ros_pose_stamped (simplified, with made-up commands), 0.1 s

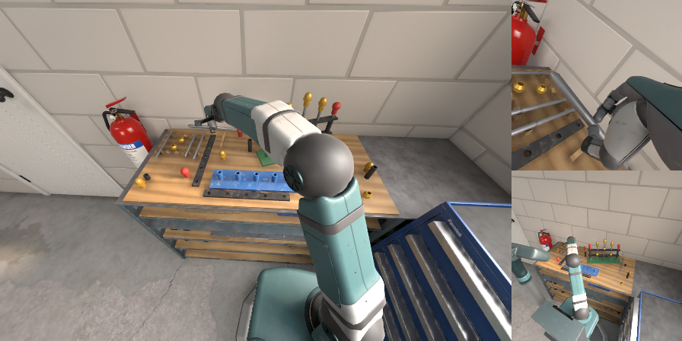R 568 507 170, 12 26 -96, 79 55 25, 2, tips 19 34 107, 19 56 108, 6 45 62. Base. Head 13 49. Camera 17 191 595, 64 14 -75, 22 -98 0
pose: {position: {x: 0.5682, y: 0.5072, z: 0.1700}, orientation: {x: -0.450, y: -0.881, z: -0.146, w: 0.005}}
gripper: {position: 0.0016}
thumb: {thumb_x: 0.0186, thumb_y: 0.0339, thumb_z: 0.1066}
index: {index_x: 0.0189, index_y: 0.0562, index_z: 0.1080}
middle: {middle_x: 0.0063, middle_y: 0.0447, middle_z: 0.0622}
base: {forward: 0.0000, left: 0.0000, turn_left: 0.000}
head: {pan: 0.219, tilt: 0.854}

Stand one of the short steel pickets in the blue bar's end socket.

pose: {position: {x: 0.5427, y: 0.5027, z: 0.1774}, orientation: {x: -0.486, y: -0.851, z: -0.193, w: 0.050}}
gripper: {position: 0.0000}
thumb: {thumb_x: 0.0186, thumb_y: 0.0408, thumb_z: 0.1027}
index: {index_x: 0.0206, index_y: 0.0491, index_z: 0.1037}
middle: {middle_x: 0.0063, middle_y: 0.0448, middle_z: 0.0630}
